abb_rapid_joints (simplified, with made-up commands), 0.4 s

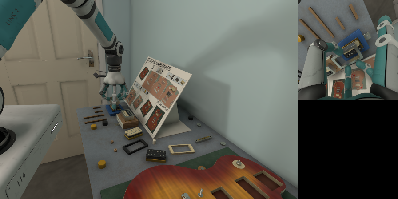R joints -62 36 94 1 51 44, 325 511 73, -1 -1 -100, 95 30 -2, 44, tips 0 -33 134, 102 -34 138, 17 24 133, -16 22 133, -101 -33 138. Torso joints 687. Camera 359 -325 428, 16 91 -39, 99 -15 4
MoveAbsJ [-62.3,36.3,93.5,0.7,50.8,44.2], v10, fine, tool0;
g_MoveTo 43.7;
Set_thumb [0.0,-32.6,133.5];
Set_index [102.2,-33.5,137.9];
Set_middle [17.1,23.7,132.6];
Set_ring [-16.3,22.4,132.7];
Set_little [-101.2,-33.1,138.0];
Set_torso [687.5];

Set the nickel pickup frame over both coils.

MoveAbsJ [-62.6,39.7,90.7,1.0,49.9,42.8], v60, fine, tool0;
g_MoveTo 28.7;
Set_thumb [0.0,-30.4,132.7];
Set_index [102.4,-33.4,137.9];
Set_middle [16.4,22.1,131.8];
Set_ring [-15.7,20.5,131.7];
Set_little [-100.8,-33.1,138.2];
